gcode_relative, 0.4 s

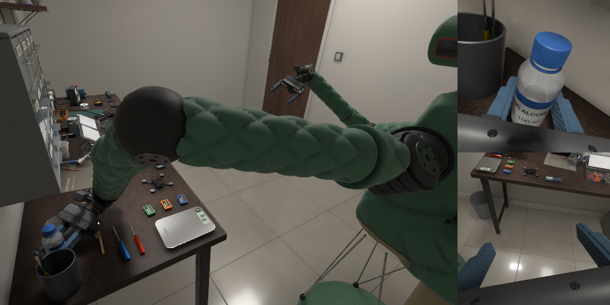R 770 -69 303, -3 85 -52, 93 21 30, 110. L 495 973 42, -53 78 -34, 83 56 0, 43. Camera -86 846 586, 72 -51 -46, -55 -83 7

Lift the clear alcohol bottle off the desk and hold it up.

T1 G91 G1 X-1.3 Y17.2 Z-3.2 A-2.5 B-0.1 C0.0 S99.0
T2 G91 G1 X10.9 Y-16.6 Z29.0 A0.0 B0.0 C0.0 S35.0
